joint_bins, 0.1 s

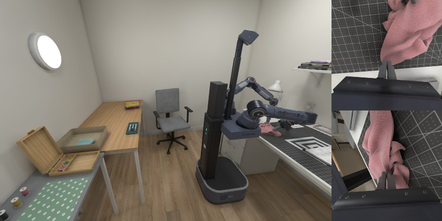R joints 21 91 53 59 -49 88 -28, 471 -51 782, -59 33 -74, 65 -36 -67, 4. L joints 10 67 29 83 -62 55 -50, 537 104 802, 0 0 -100, -99 17 0, 3. Torso joints 549. Base. Camera -722 -1027 1490, 10 92 -39, 99 -12 -3

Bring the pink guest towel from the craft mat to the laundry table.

128 124 127 133 125 125 130 0 128 128 128 128 128 128 128 0 128 128 128 128
